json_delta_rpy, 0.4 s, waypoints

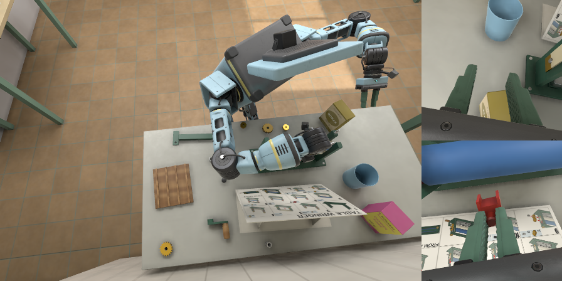R 462 -152 1121, -2 10 -100, 40 91 8, 11. L 479 282 1126, 66 -38 -64, -50 -87 0, 36. Base. Camera 473 -591 1962, -31 21 -93, 59 81 -2

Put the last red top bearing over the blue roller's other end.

{"right": {"position": {"x": 31.9, "y": 137.6, "z": 41.0}, "rotation": {"roll": -3.0, "pitch": -0.3, "yaw": -4.0}, "grip": 0.07}, "left": {"position": {"x": -0.1, "y": 0.4, "z": 0.2}, "rotation": {"roll": -0.1, "pitch": 0.0, "yaw": 0.0}}, "base": {"forward": 0.0, "left": -0.1, "turn_left": 0.0}}
